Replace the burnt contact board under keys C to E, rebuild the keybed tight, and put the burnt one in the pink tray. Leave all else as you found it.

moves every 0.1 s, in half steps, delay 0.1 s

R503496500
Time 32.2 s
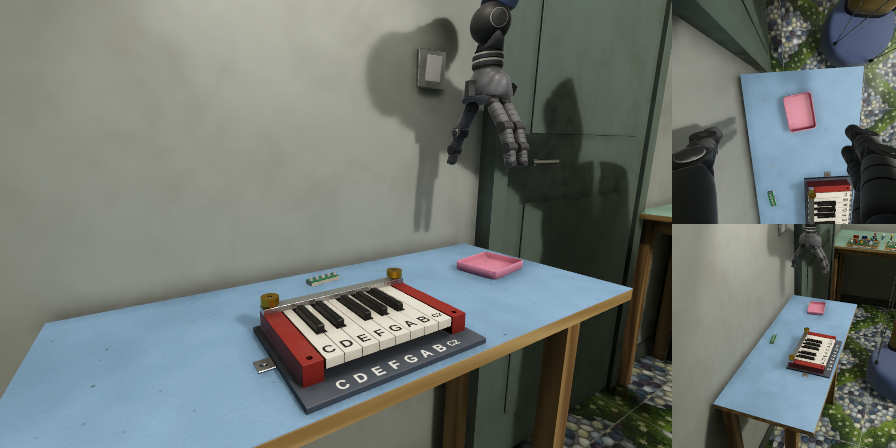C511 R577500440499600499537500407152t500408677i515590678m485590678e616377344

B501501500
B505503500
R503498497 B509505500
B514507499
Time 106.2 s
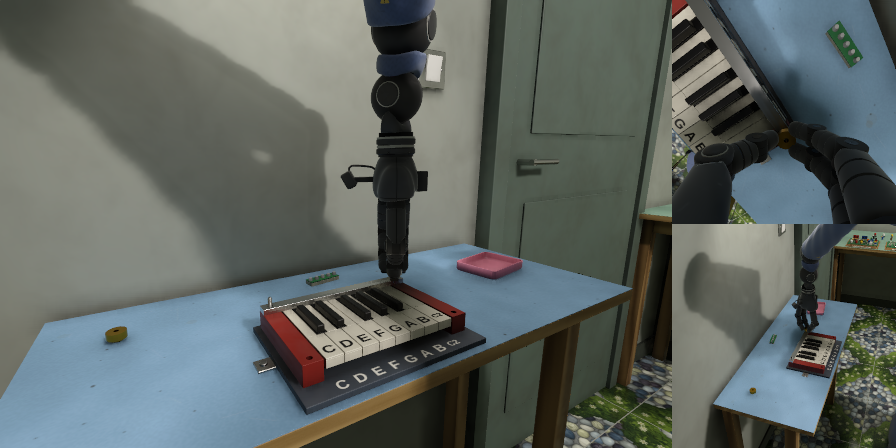C511 R521543386500600500485499599012t500482676i515515677m485517678e497388304

R504496501500408500500t500499500i500499500m500499500
R504496501498420499500t500498500i500502500m500501500
R503496500498454499500t500498500i500503500m500503500e493518499
R503496500500486500500t500497500i500504500m500504500
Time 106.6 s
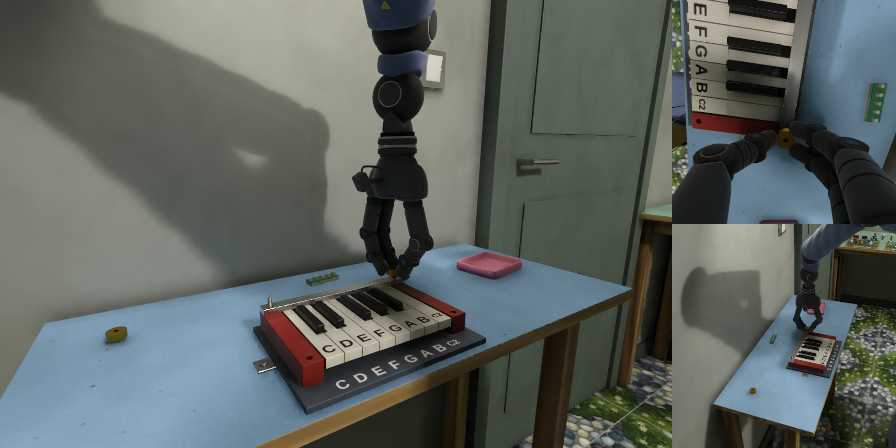C511 R522543387500600500437500577016t500479677i515517678m485518678e495393302

R503496500t500495500i500506500m500506500
hold
Ri500504500m500503500
R501498498500512500500
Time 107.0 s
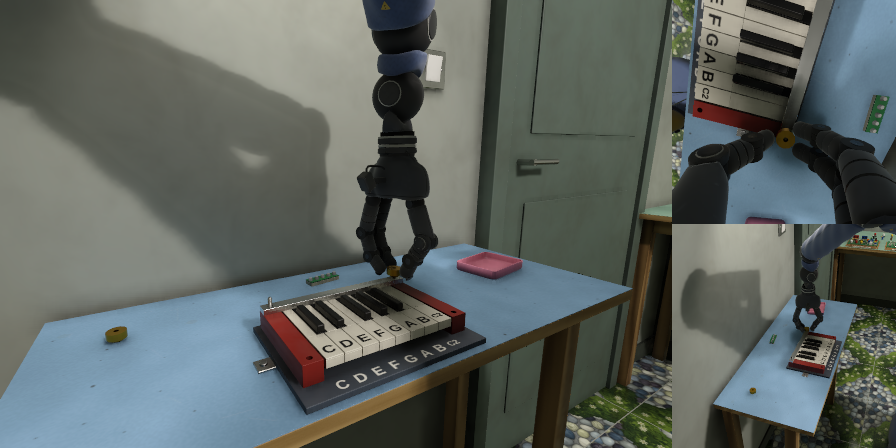C511 R522543387500600500435500576026t500475677i515522678m485524678e495393302

R501498498500548500500
R501496498502580501500e510478519
R503496497502590501500
R503496497500594503500
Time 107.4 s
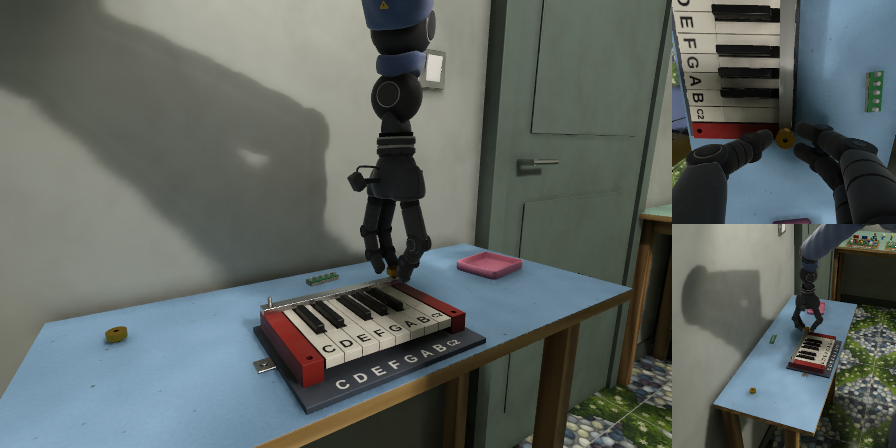C511 R521543386500600500480500598027t500474677i515523678m485524678e497388304

R501496498502594501500e514476527
R500496500500592500500
R501496498502594501500
R501496498502594501500e514480521
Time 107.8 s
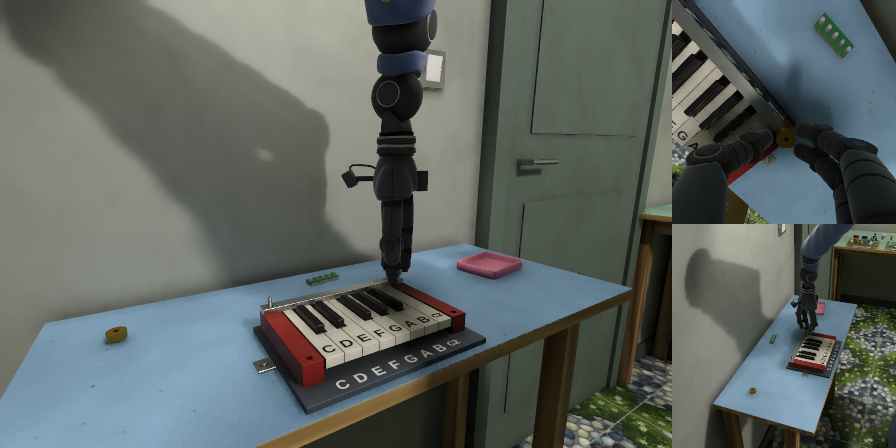C511 R521543386500600500542500591027t500474677i515523678m485524678e500382308

R501494498502592501500
R502494501502594501500e516478528
R503496500500596500500
R503498500500596500500e516480531
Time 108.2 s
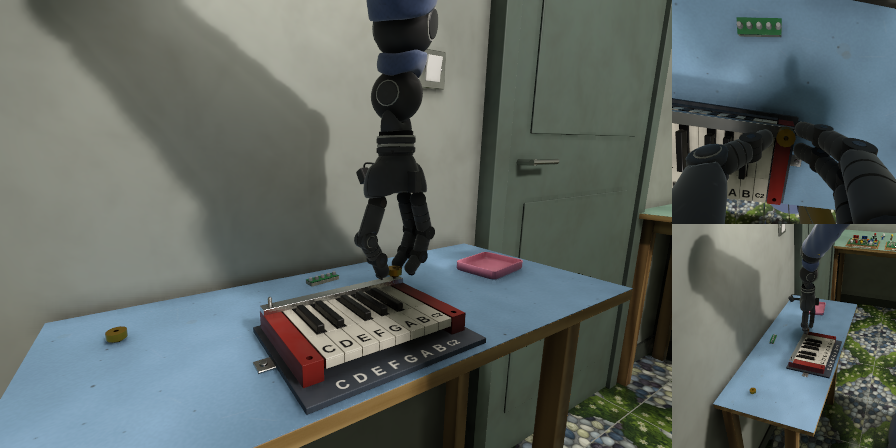C511 R521543387499600500592500540027t500474677i515523678m485524678e504375313

R502498501502598501500
R503496500502598501500
R503496500502598501500e518480532
R503496500502596501500
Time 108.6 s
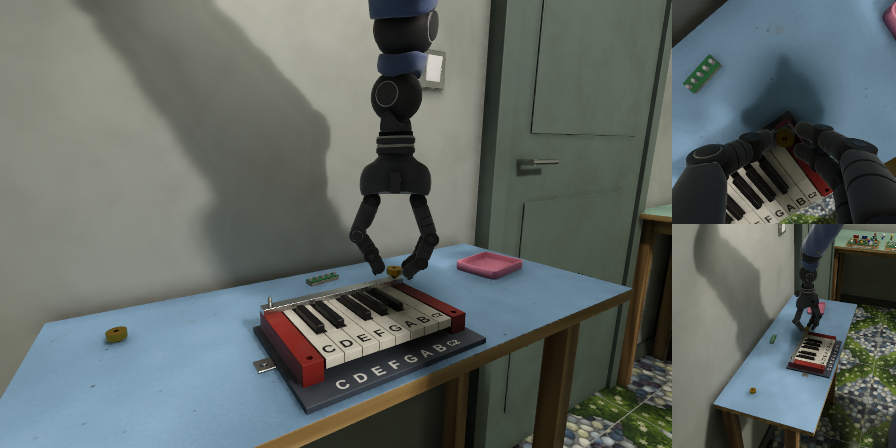C511 R521543387500600500591501458027t500474677i515523678m485524678e508370319

R503496500500596500500
R503498500500598500500e519484534
R503496500502598501500
R506496499502598501500e522482533
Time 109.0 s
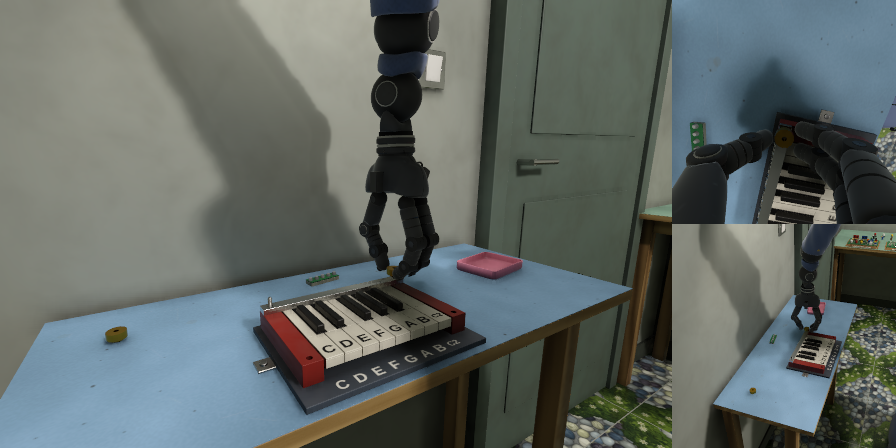C511 R521543387500600500546500411027t500474677i515523678m485524678e513364325

R504496498500596500500
R504496498500598500500e522486536
R504496498502598501500
R504496498502596501500e522488536
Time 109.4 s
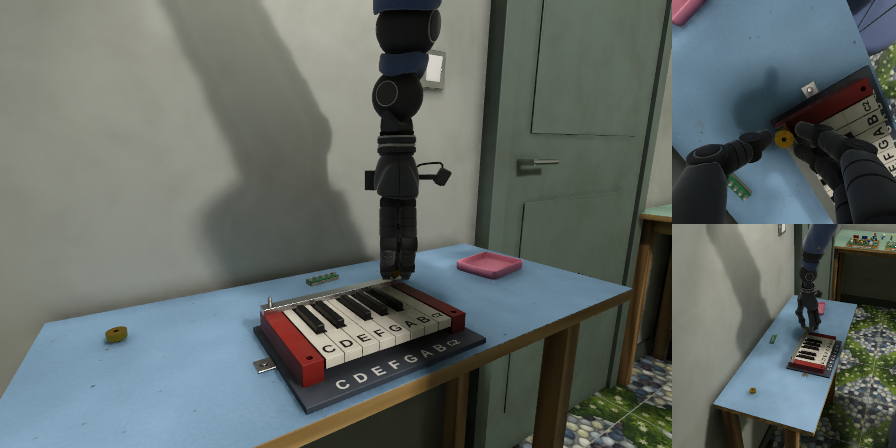C511 R521542387499600500464500407027t500474677i515523678m485524678e519359332

R504498498500596500500
R503500497500598500500e522492539
R503500497500598500500
R503498497502598501500e524494537
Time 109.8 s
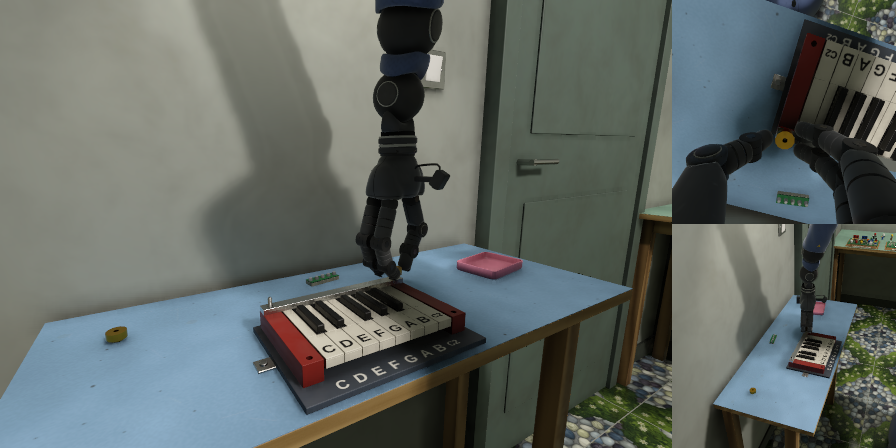C511 R521543387500600500415500447027t500474677i515523678m485524678e525356339

R503498497502598501500t500505500i500496500m500495500
R501498498500598500500e522496539
R501500498500590500500t500505500
R501500498502554501500t500505500i500496500m500495500
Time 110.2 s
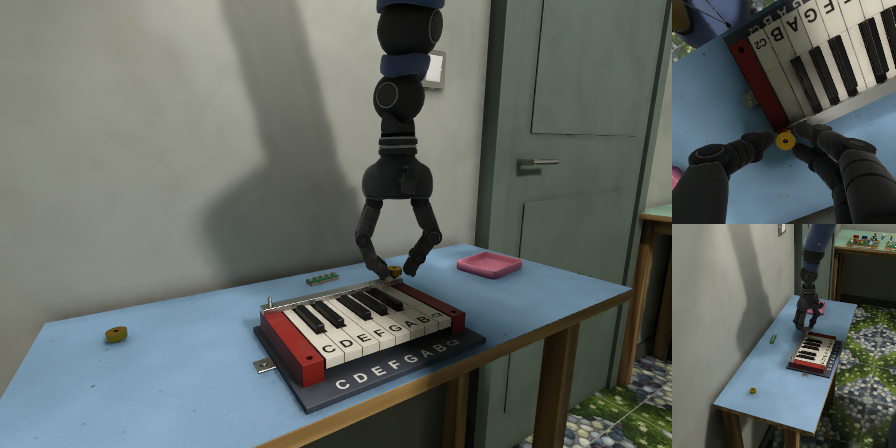C511 R521543387500600500404500527019t500478677i515520678m485520678e530353346

Rt500501500i500496500m500495500
R503496497500502500500i500496500m500495500
Rt500500499i500496500m500500499
R503496500500494500500i500495500m500500499
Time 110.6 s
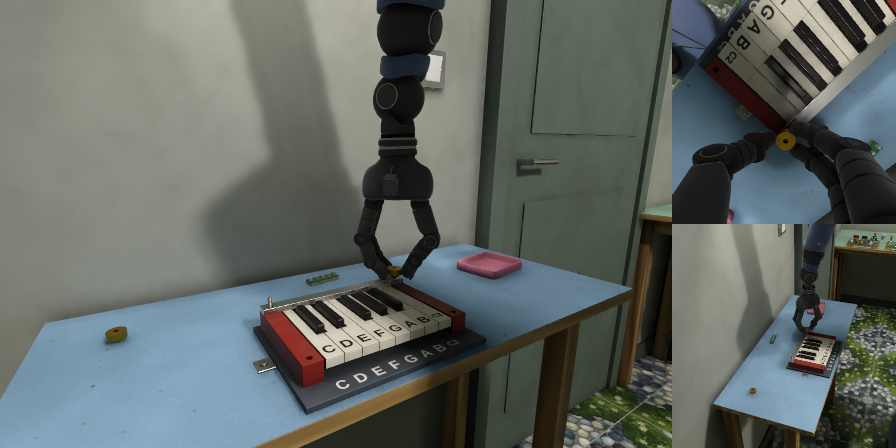C511 R521543387500600500406500535017t500478677i515517678m485518679e531353346

R503496500500458500500t500506498i500498499m500495498e487512497
R503496500500420500500t500510497i500496498m500491498
R503496500500404500500t500511496i500495497m500491497e471520476
R503496500500404500500t500511496i500494497m500491497
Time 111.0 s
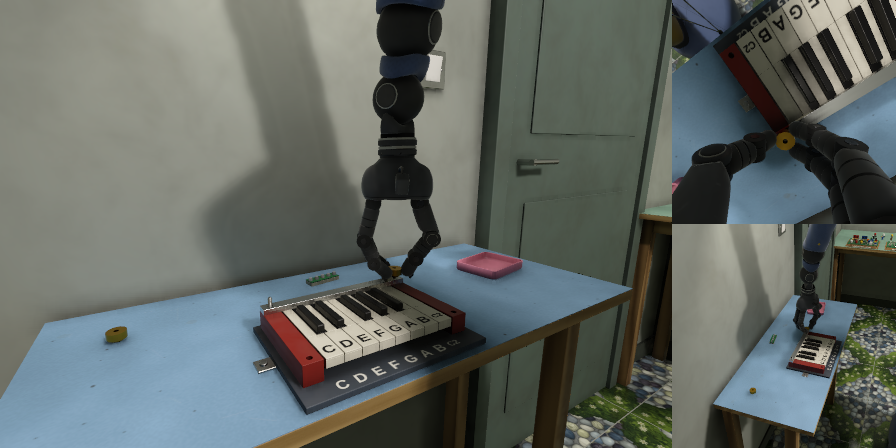C511 R521543387500600501400500494013t500480676i515515678m485517678e527355342

R502496501498404499500t500512496i500494498m500491497
R500496500498402499500i500494498e469524478
R501496498500402500500
R501496498500402500500e472524477
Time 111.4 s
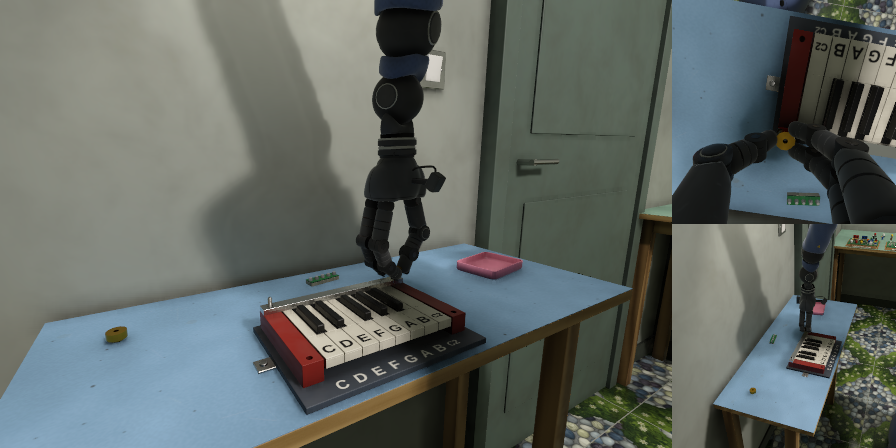C511 R521543387500600500431500428013t500480676i515514677m485516678e521359335

R500496497498402499500
R500496497498402499500
R500496497500402500500e474528479
R500496497500404500500
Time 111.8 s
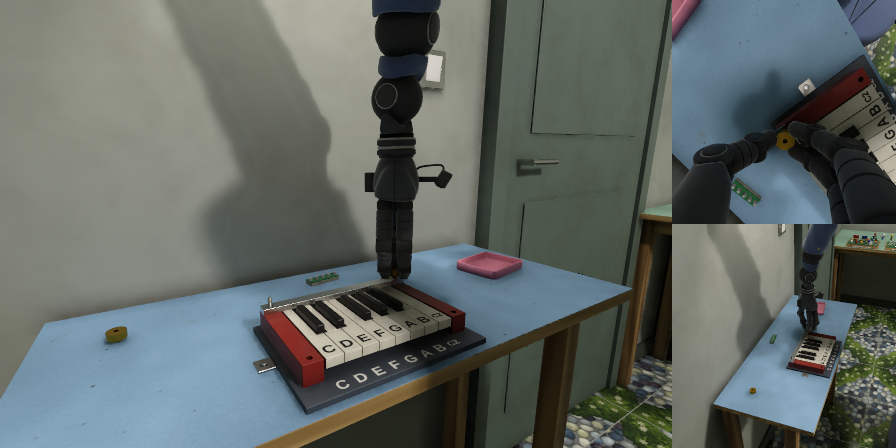C511 R521543387500600501499501400012t500480677i515514677m485516678e515363328

R500496497497402500500
R501496496498402499500e477532484
R501496496500404500500
R501496496500402500500
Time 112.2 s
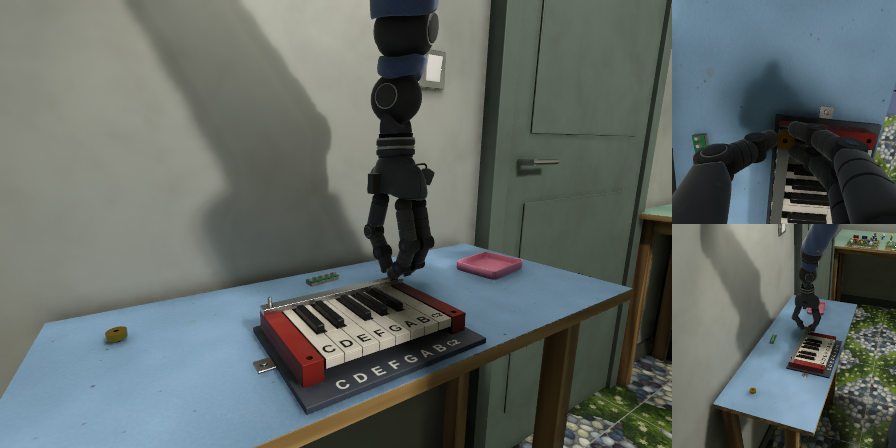C511 R521543387500600501574501432012t500480677i515514677m485516678e510368321

R499496494498402499500e477532484
R502496494498402499500
R504498495497402500500
R504498495497404500500e480532486
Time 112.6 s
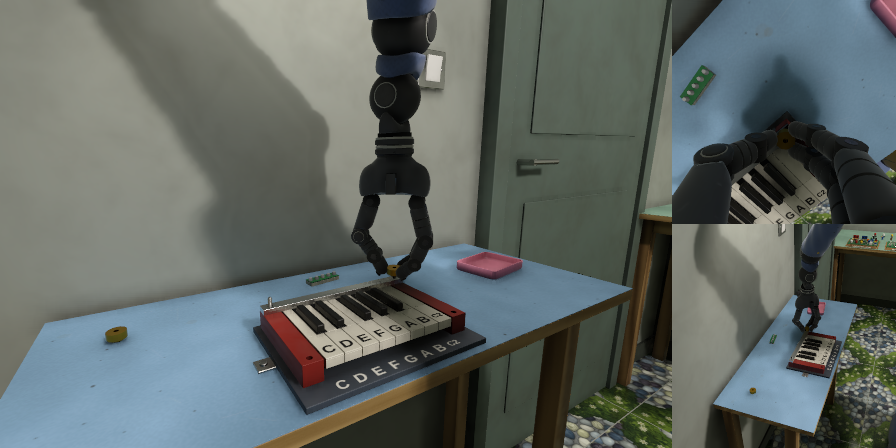C511 R521543387500600501600500501012t500481677i515515677m485516678e505374315

R504498495500404500500
R504498495500402500500e480532484
R504498495498402499500
R505498497498402499500
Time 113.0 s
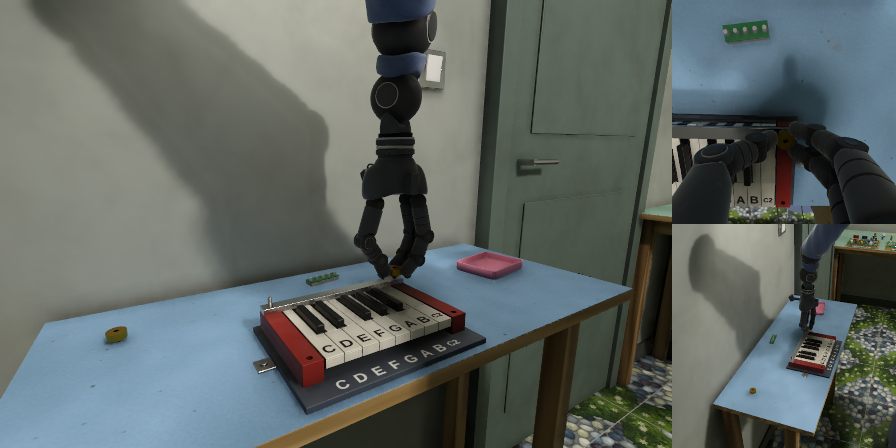C511 R521543387500600501578500562012t500481676i515515677m485517678e501380310

R505496497498406499500e484530487
R505496497498408499500
R506494499500406500500
R504494498500406500500e486530491
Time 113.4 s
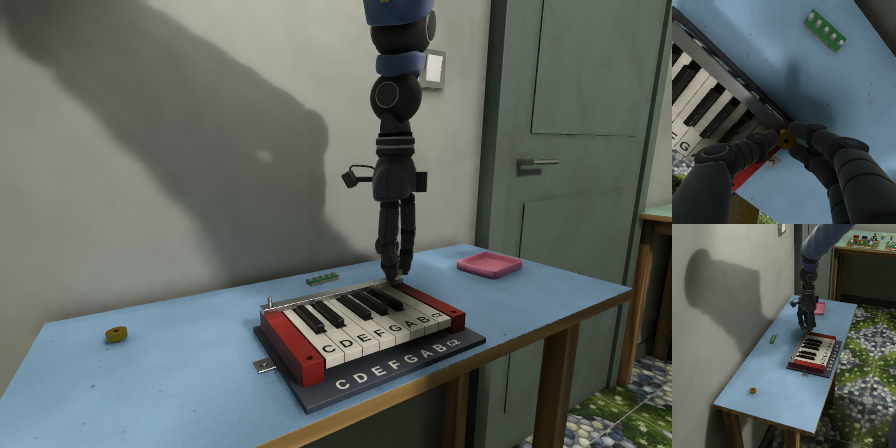C511 R521543386500600501517499598012t500482676i515515677m485517678e498386305

R504496498498408499500
R504496501498408499500
R504494501498410499500e488530493
R503494500500442500500
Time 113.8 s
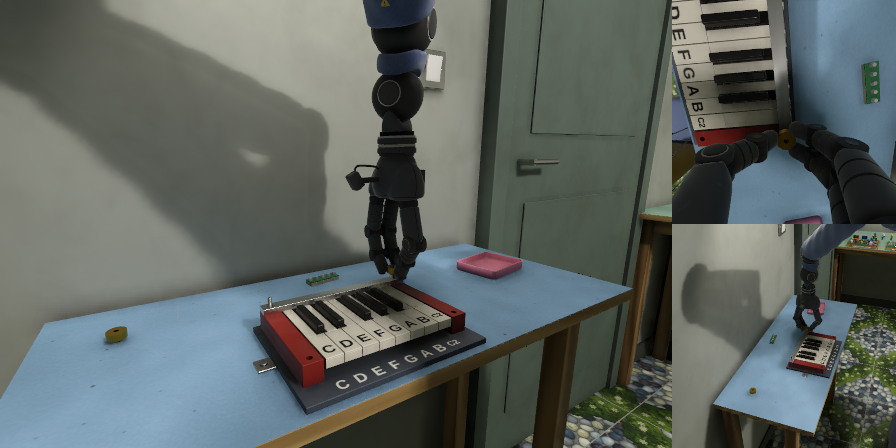C511 R522543387500600501442500581012t500482676i515515677m485517678e495392302

hold
R503496500500498500500t500508497i500494498
Rt500506497i500495498m500492497
hold
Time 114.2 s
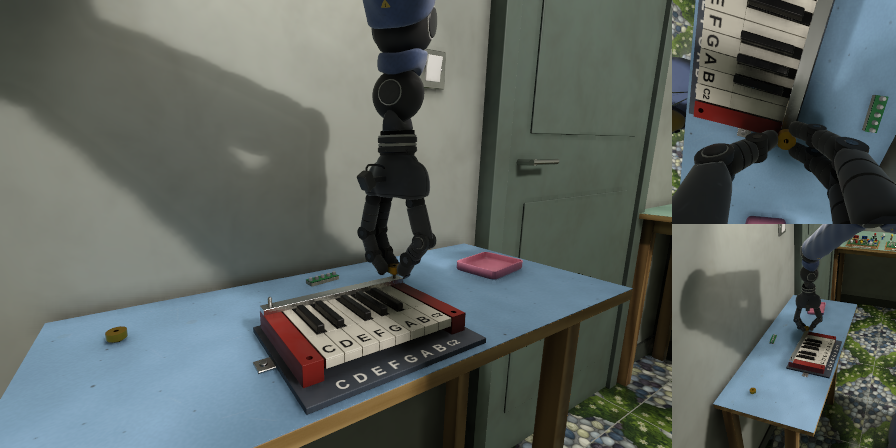C511 R522543387500600501435499576012t500481676i515515677m485517678e495392301

R501490498
R501480498i500496498
R504470498499506502500
R507466501499516502500
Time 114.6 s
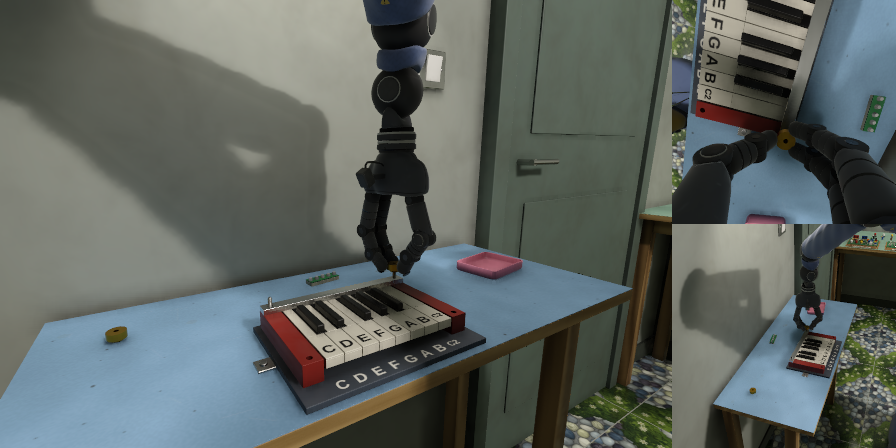C511 R522539387500600500436499577013t500481676i515515677m485517678e496390301

R510476503500542500500
R515488507501566498500e509482518
R518494510502582501500t500509497i500495498e511478527
R519496508502594501500t500510497i500494498m500491497e513478534
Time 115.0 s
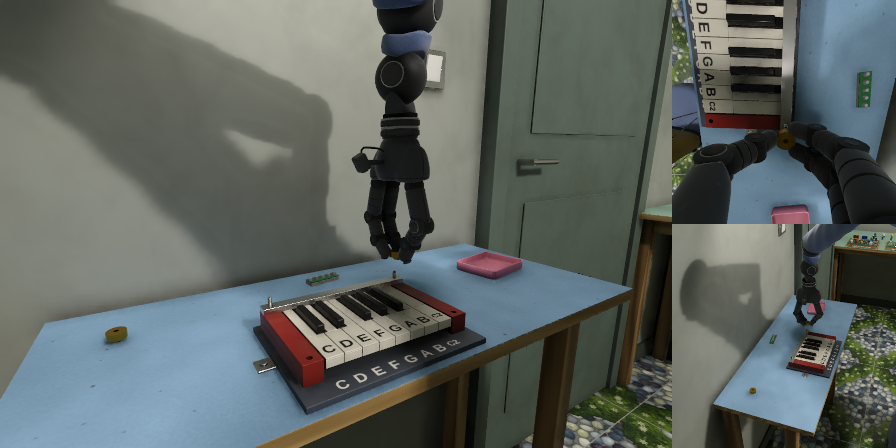C511 R524536388500600501477499597013t500481676i515515677m485517678e499384304

R521496509500598500500t500511496m500490496e512480533
R521496509500598500500i500493498e512482536
R521496509503598500500e513482534
R518496510503598500500e515480535
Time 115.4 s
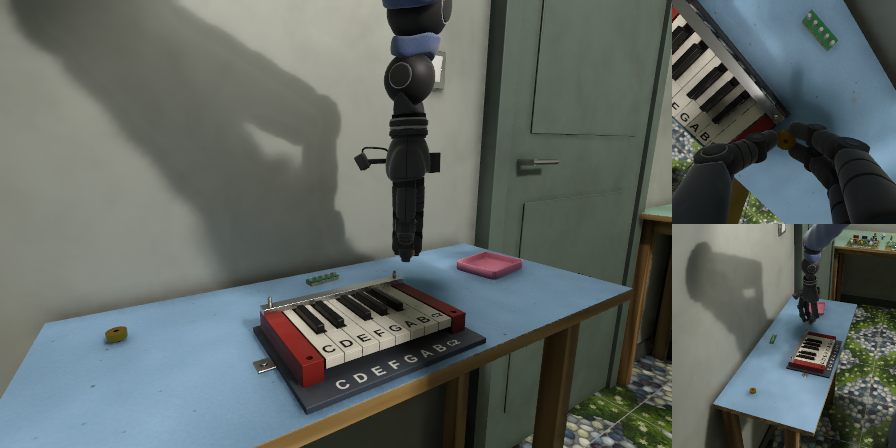C511 R528536390500600500541500591012t500481676i515515677m485517678e502378311

R519498508500596500500e515484538
R521498509502598501500e517486540
R521496509503598500500e518484538
R521496509501596498500
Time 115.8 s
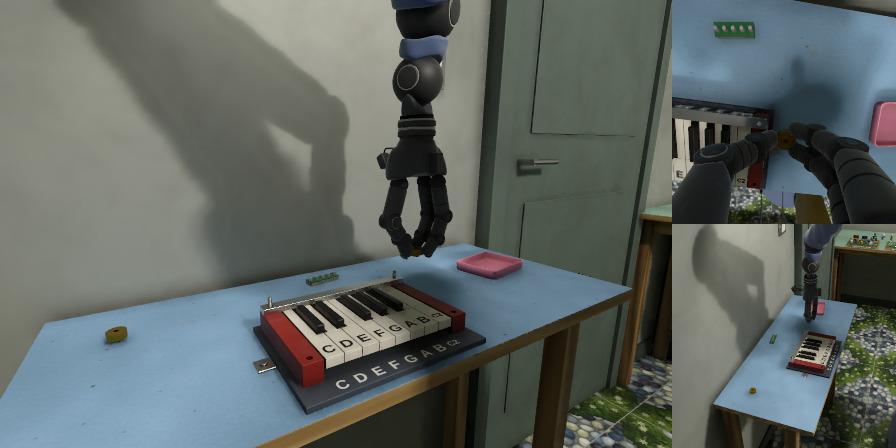C511 R532536393501600500596499529012t500481676i515515677m485517678e506373318

R519502508500592500500
R516514508502580501500
R513534506502558501500e503516547
R507554504500532500500
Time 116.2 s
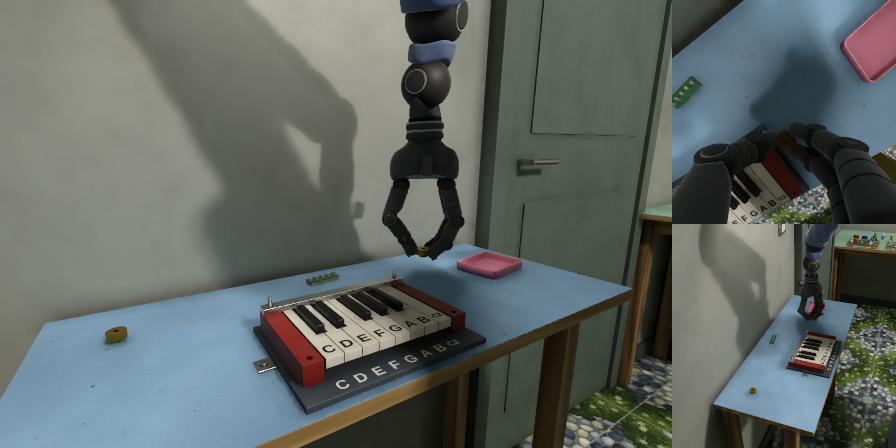C511 R535541395500600499595500470012t500481676i515515677m485517678e509372327

R504562501500514500500
R504556501t500509497i500494498m500491497
R504538498t500510496m500490496
R504522498
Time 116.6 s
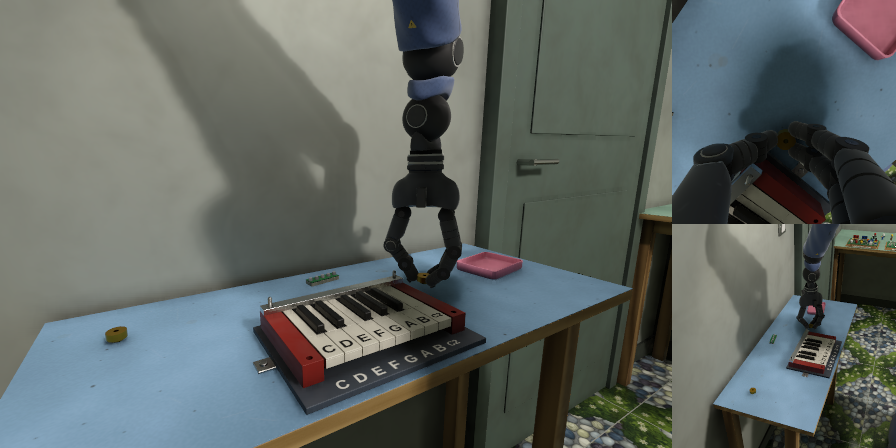C511 R535552395501600499593499464012t500481676i515515677m485517678e506381333

R504508498t500506498i500496499m500495498
Rt500501500i500499500m500499500
R501496498t500499500i500501500m500501500
Rt500497500i500503500m500502500
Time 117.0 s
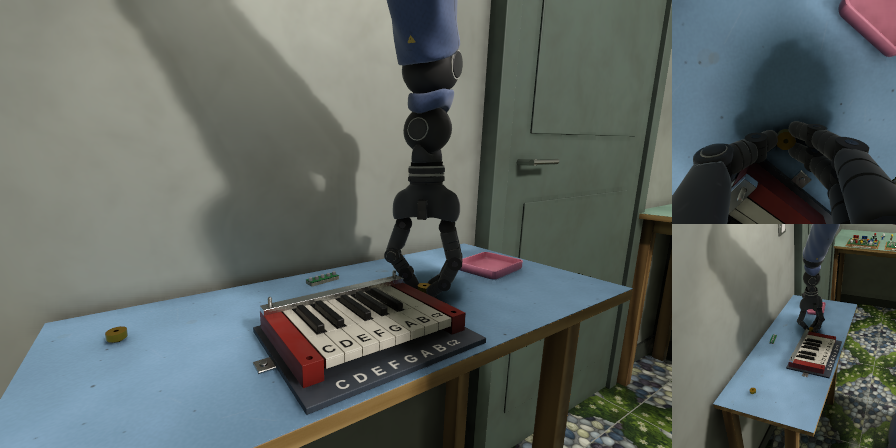C511 R536555395500600499593500464014t500481676i515516678m485518678e505382334

Rt500496500i500504500m500503500
Rt500493500i500509500m500508500
Rt500492500i500509500
Rt500492500i500506500
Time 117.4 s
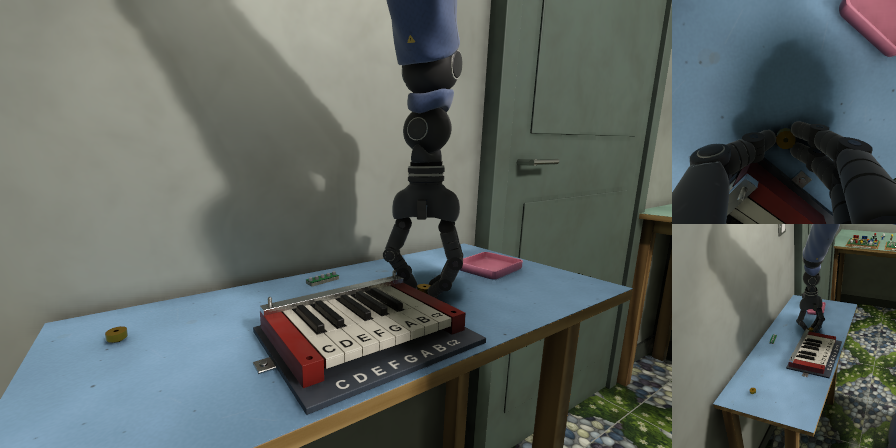C511 R535555395500600499593500464027t500474676i515523678m485524678e505382334

Rt500497500
R501490498t500501500
R501478498
R504458498e512472492
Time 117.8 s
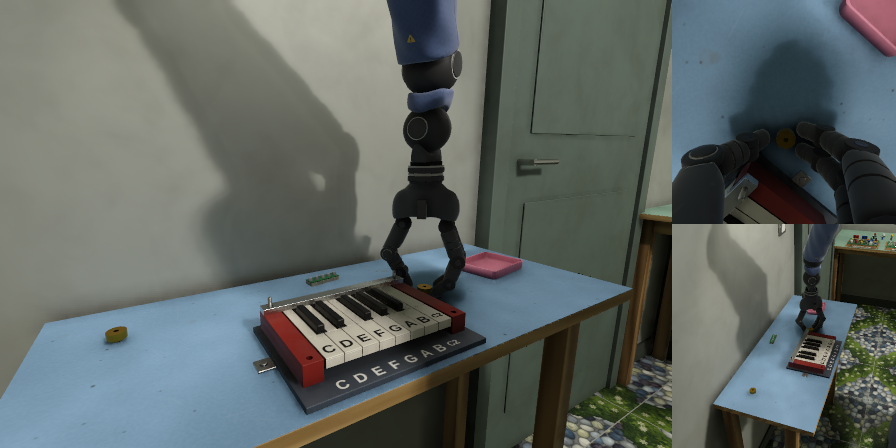C511 R535553395500600499593500465032t500471676i515526678m485526679e506381332

R504432498
R498424496500496500500t500505500i500496500m500494499
R491434492500484500500
R477458487498462499500i500496500
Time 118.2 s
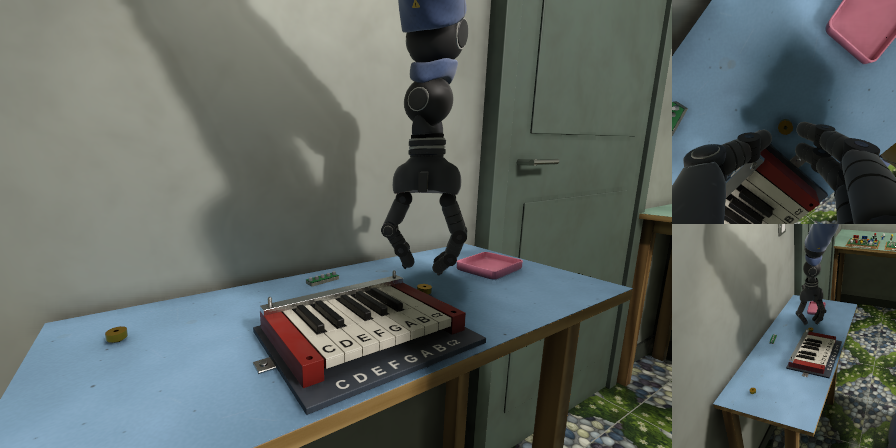C511 R535540395500600500595500467028t500474676i515524678m485524678e509371325

R459480477498432499500t500505500i500496500m500495500e485506455
R444494470500408500500t500504500i500496500m500496500e476520444
R437498464500396500500t500504500i500496500e471530435
R433498461500392500500i500498500e472534433
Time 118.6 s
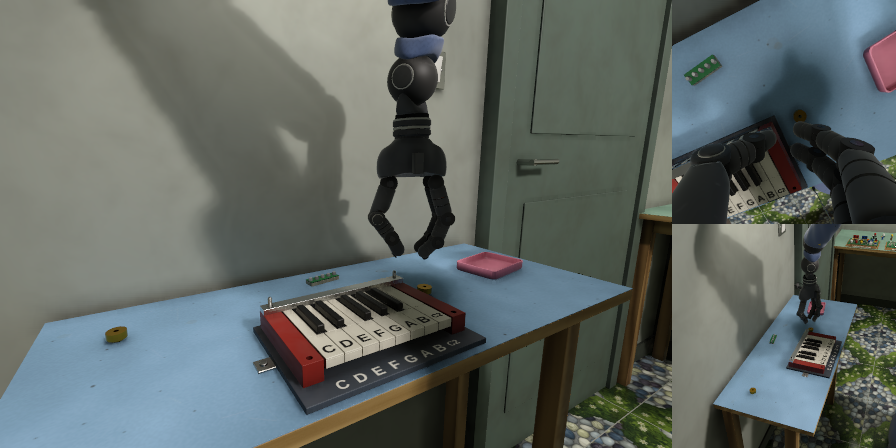C511 R525536389501600500597499524017t500480676i515519678m485519678e505373310

R435496463499390502500i500498500m500499500e474534437
R435496463497388500500t500503499m500498499e477534440
R435498463499388502500t500500501m500499500e478536441
R435498463499390502500t500504499i500498499m500498499e481538444
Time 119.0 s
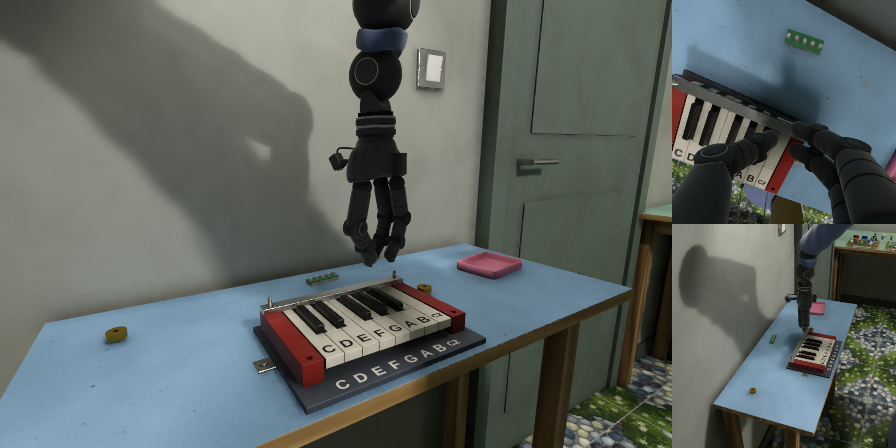C511 R510536381501600500547499588012t500482676i515517678m485517677e500380295

R435496463497390500500t500499501i500500501m500500501e483538445
R443498466497400500500t500499500e484538451
R453498472499418502500i500500501e488532464
R467502481499442502500e490526481
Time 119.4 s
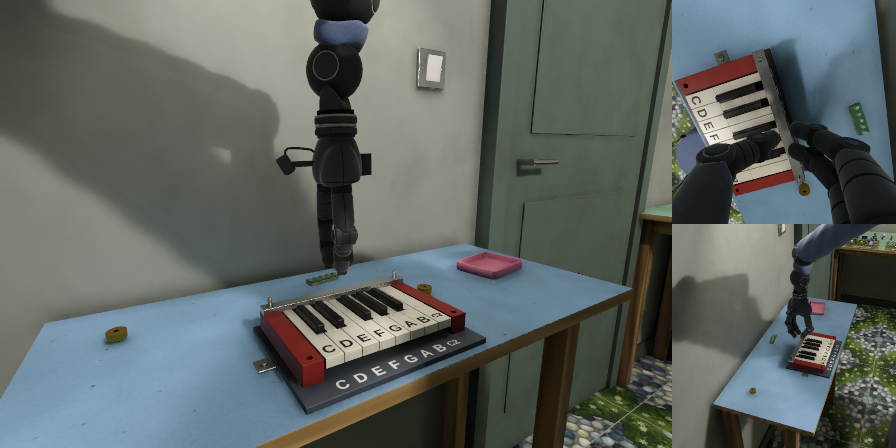C511 R494536372500600500464500593013t500482677i515517679m485517678e498387282

R486510491499470502500e490524500
R497514497e491520511
Re494514511
R501498498500500500500
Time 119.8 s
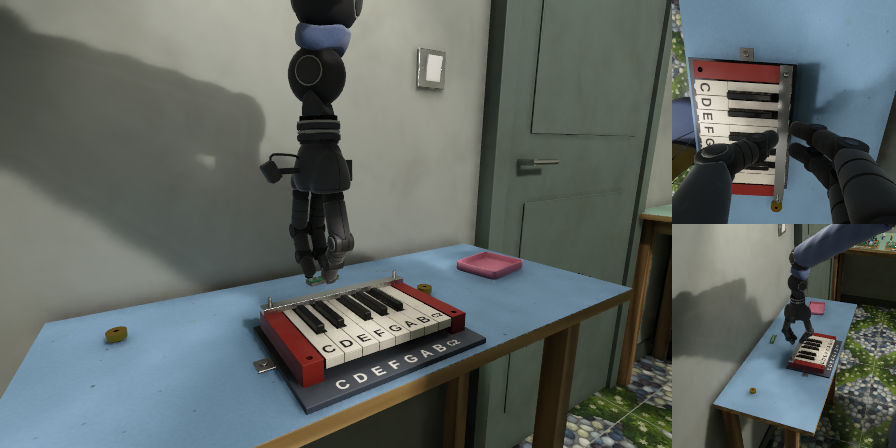C511 R492539371500600500451500587013t500481677i515517678m485517678e496390281

hold
R504496498
hold
hold
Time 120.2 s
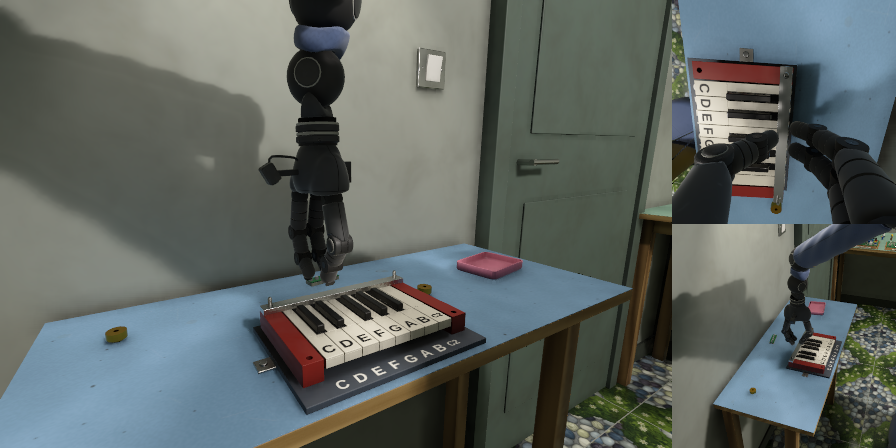C511 R492539371500600500451500587013t500481677i515517678m485517678e496390281

hold
hold
R503504500
R503512500
R503520500
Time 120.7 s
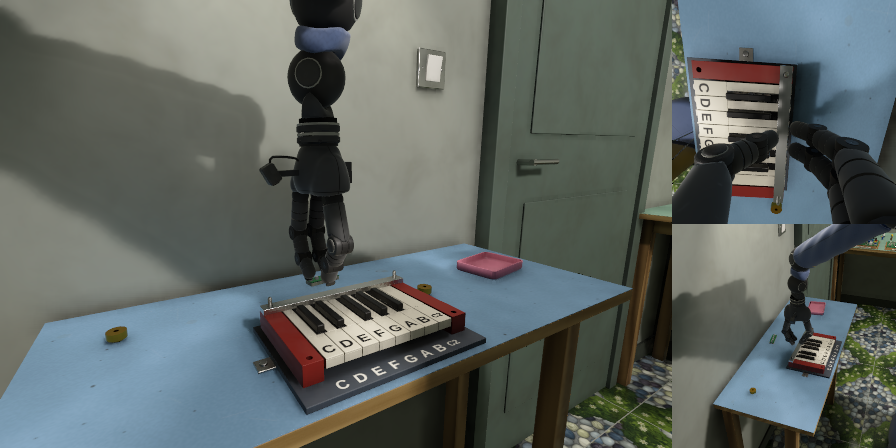C511 R492540371500600500451500587013t500481677i515517678m485517678e496391281

R504522498e491520514
R504516498
R503506500
R501500498
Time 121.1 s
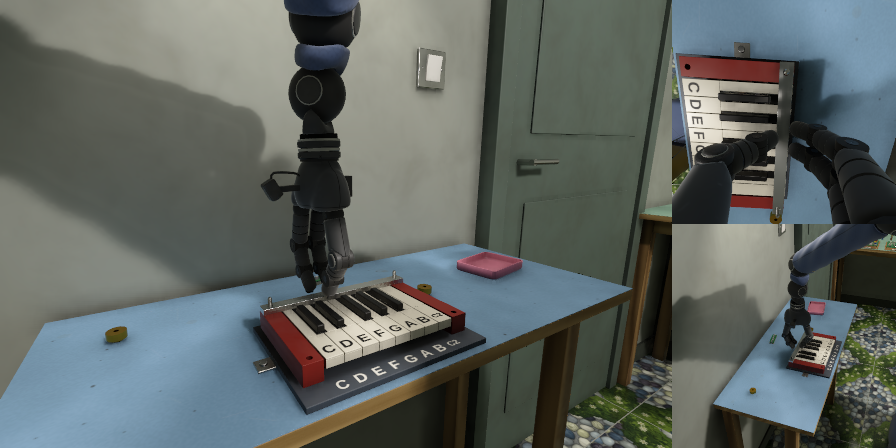C511 R492545371500600500451500587013t500481677i515517678m485517678e495394283

hold
Rt500504500i500495500m500495500
Rt500505500i500494500
Rt500505500i500494500m500494500
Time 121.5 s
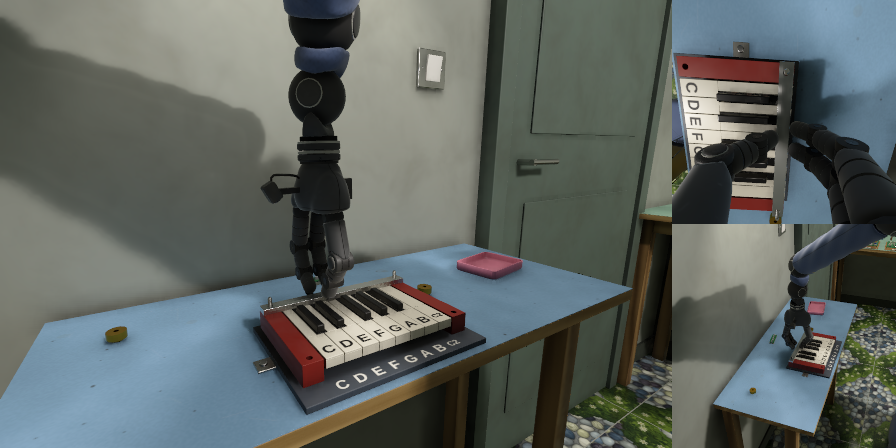C511 R492545371500600500451500587008t500484677i515514679m485514678e495394282

Rt500505500i500497500m500494500
Rt500505500i500499499m500494500
Rt500505500m500499500
Rt500504498i500495498m500496498
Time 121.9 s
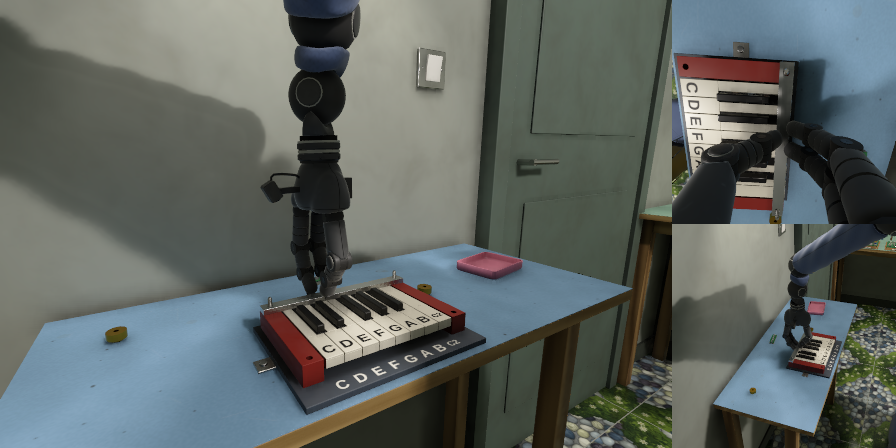C511 R492545371500600500451500587000t500489677i515511678m485510679e495393282

Rt500505497i500493498m500494497
Rt500505497i500492498m500493497
hold
Rt500507497i500493498m500493498
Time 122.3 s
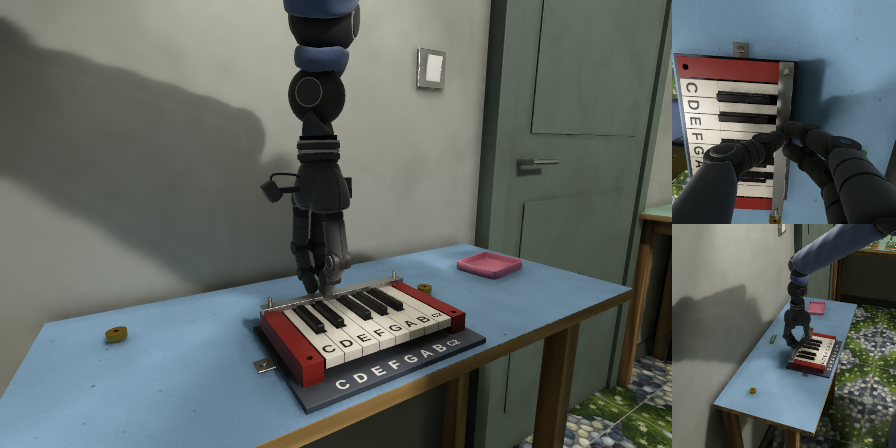C511 R492545371500600500451500587000t500489676i515508678m485508678e495394282

Rt500508497
Rt500509496i500493497m500492497
hold
Rt500510495i500492496m500491496
R503498500
R503494500t500512495i500491496m500490496
R503488500
R503484500t500514494i500489496m500489495
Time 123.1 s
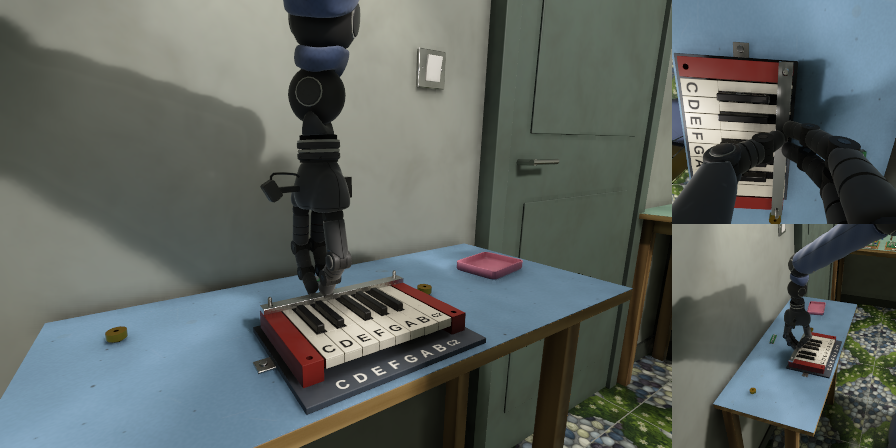C511 R492544372500600500451500587000t500489676i515508678m485508678e495393282

R504482498
R504482498t500515493i500488495m500488495
R501480498
R501480498t500516492i500487494m500487494
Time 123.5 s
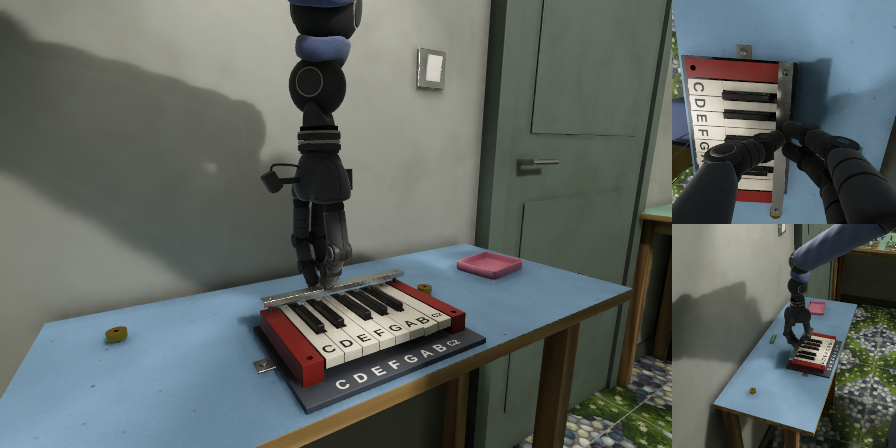C511 R492541371500600500451500587000t500489676i515508678m485508678e496391281

R503480500t500517491m500486493
R503482500
R501484498t500519491i500486493m500485493
R501486498
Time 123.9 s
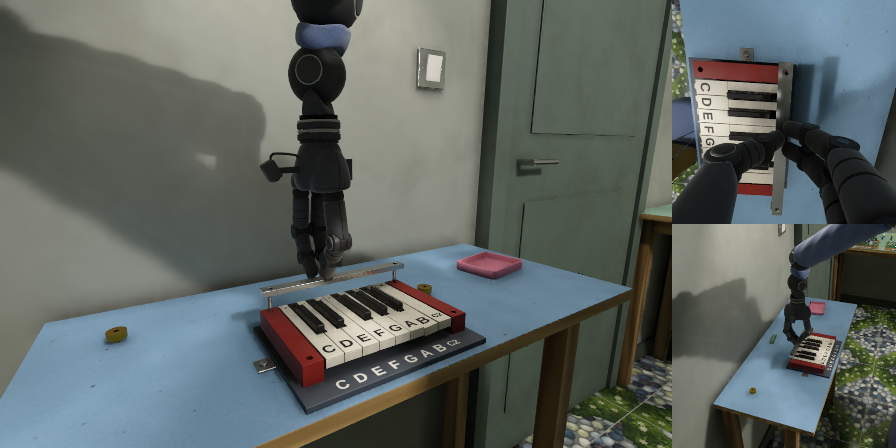C511 R492537371500600500451500587000t500489676i515508678m485508678e497389281

R503490500t500520490i500484492m500484492
hold
hold
hold
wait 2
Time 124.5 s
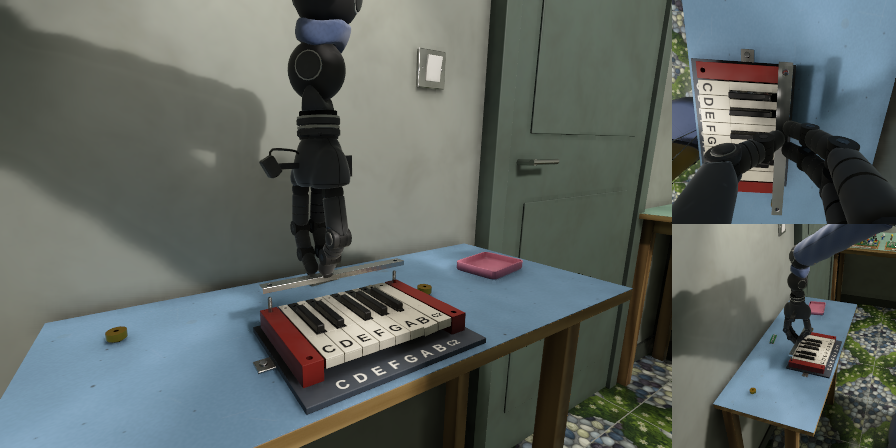C511 R492537372500600500451500587000t500489677i515508678m485508678e497388281

R501496498
Re498500509
hold
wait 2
R491496498
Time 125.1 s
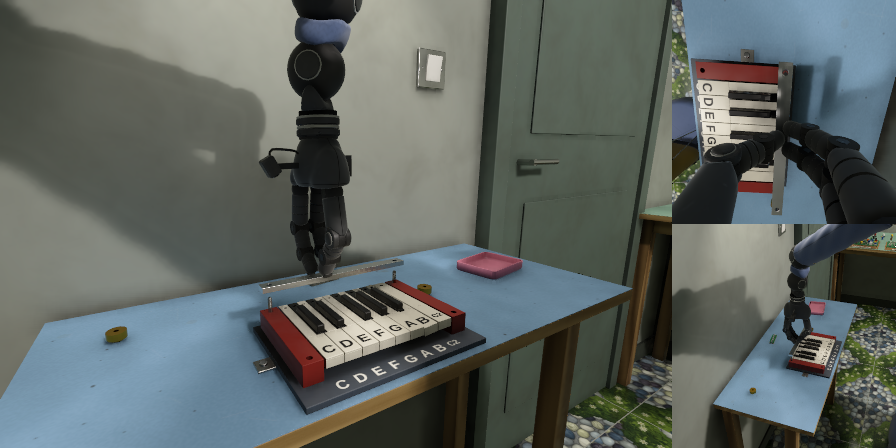C511 R492537372500600500451500587000t500489677i515508678m485508678e497388281

R477496499
R455496505
R436496509
R416494511503500500500e494514521
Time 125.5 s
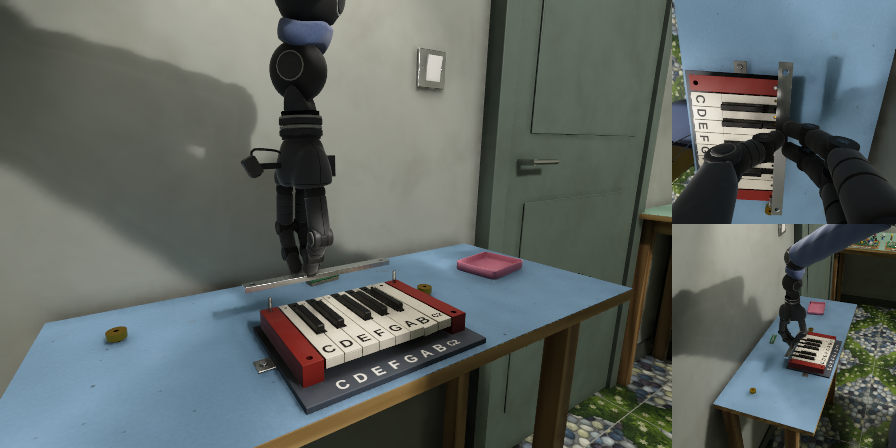C511 R480537373501600500451500587000t500489677i515508678m485508678e496389282

R399494513e493514528
R395494512e491520534
R403496511e489524535
R423506509500500500500e487532535
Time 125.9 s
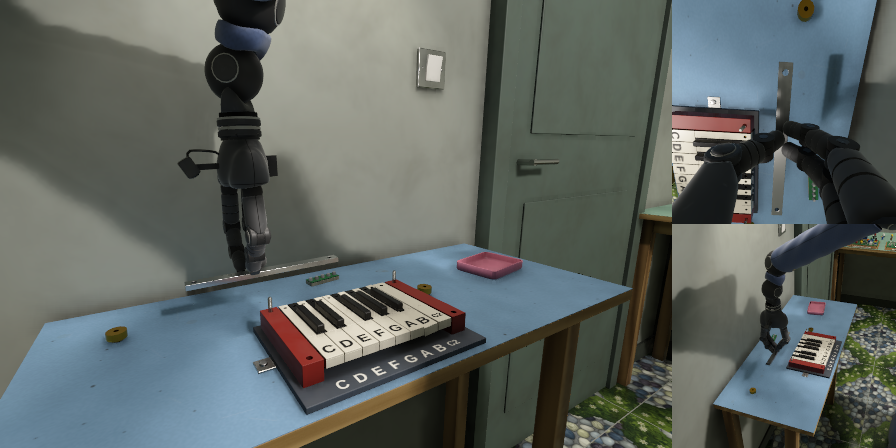C511 R459536375501600501452500587000t500489677i515508678m485508678e495392287

R444520506e486536533
R467542502502498501500e484544526
R487556503e482550522
R499554502e485548519
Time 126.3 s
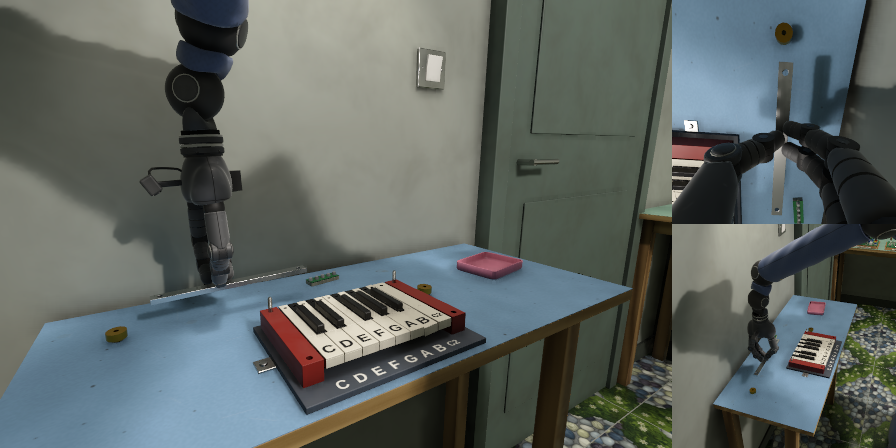C511 R450546376502600501451500587000t500489677i515508678m485508678e492399291

R503540500
R504524498
R503512497i500485492
Rt500513492i500490494m500490494
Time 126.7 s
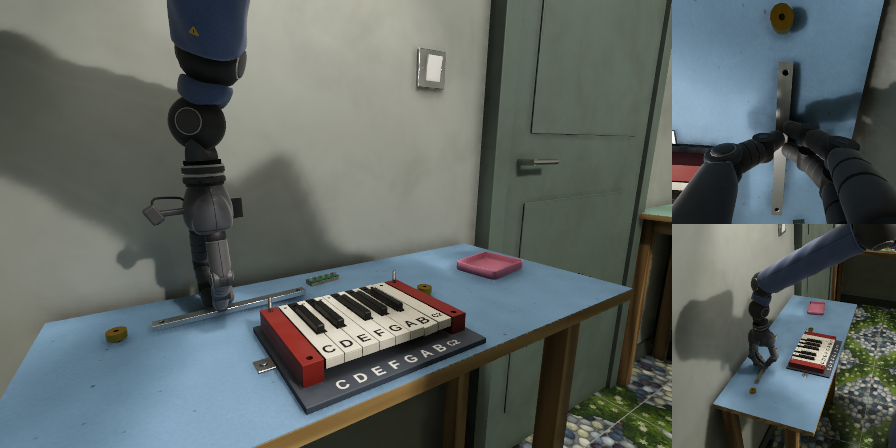C511 R450553376501600501451500587000t500489677i515508678m485508678e491404292

R503496500t500502497i500501498m500501498
Rt500493500i500508500m500508500
Rt500492501i500509501m500510500
Rt500491502i500509501m500509501
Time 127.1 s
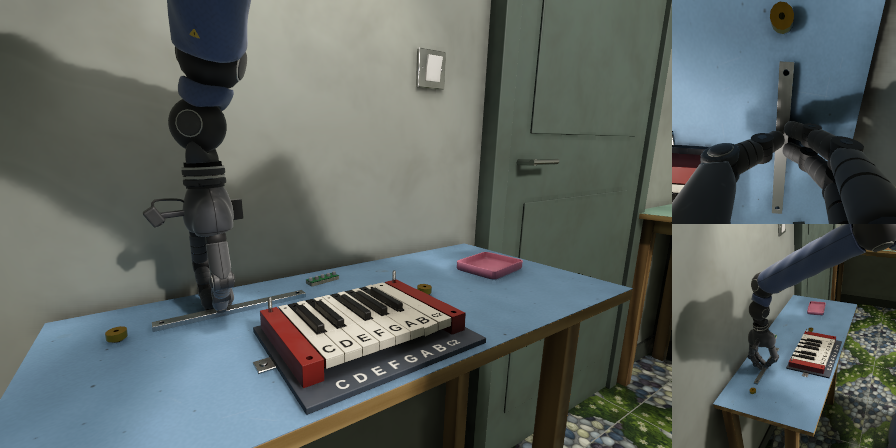C511 R450553377501600501451500587006t500485676i515513677m485513678e491405292

Rt500496501i500504501m500504501
R501494498m500501500
R501484498
R504468498
